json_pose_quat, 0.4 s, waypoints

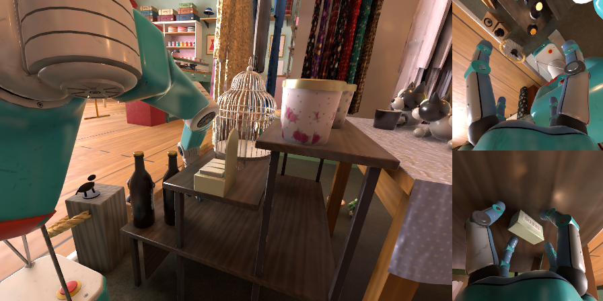R 663 -134 22, 22 -8 -97, 73 68 11, 94, tips 0 -54 125, 36 0 126, 0 54 124, -36 0 126. L 419 1 616, 0 0 -100, 0 -100 0, 126, tips 0 73 123, 73 0 123, 0 -73 123, -73 0 123. Camera -36 -494 478, 90 31 -32, 34 -94 6
{"right": {"position": [0.663, -0.134, 0.022], "rotation": [0.116, 0.400, 0.909, 0.008], "gripper": 0.094, "thumb": [0.000, -0.054, 0.125], "index": [0.036, 0.000, 0.126], "middle": [0.000, 0.054, 0.124], "ring": [-0.036, 0.000, 0.126]}, "left": {"position": [0.419, 0.001, 0.616], "rotation": [0.002, -1.000, 0.000, -0.001], "gripper": 0.126, "thumb": [0.000, 0.073, 0.123], "index": [0.073, 0.000, 0.123], "middle": [0.000, -0.073, 0.123], "ring": [-0.073, 0.000, 0.123]}}

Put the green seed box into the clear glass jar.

{"right": {"gripper": 0.117, "thumb": [0.000, -0.069, 0.125], "index": [0.015, 0.000, 0.123], "middle": [0.000, 0.065, 0.125], "ring": [-0.015, 0.000, 0.123]}}
